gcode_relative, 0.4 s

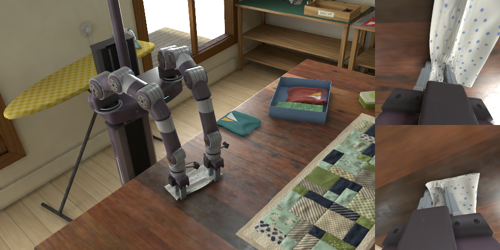R 459 -123 15, -2 0 -100, -99 11 2, 33. L 482 65 14, -3 0 -100, -99 11 3, 33. Base. Camera 1474 -810 1214, -66 50 -56, 65 76 -9

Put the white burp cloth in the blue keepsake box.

T1 G91 G1 X-4.2 Y0.1 Z0.5 A-0.1 B0.1 C0.0 S26.8
T2 G91 G1 X-4.3 Y0.7 Z0.1 A-0.1 B0.2 C0.0 S26.8
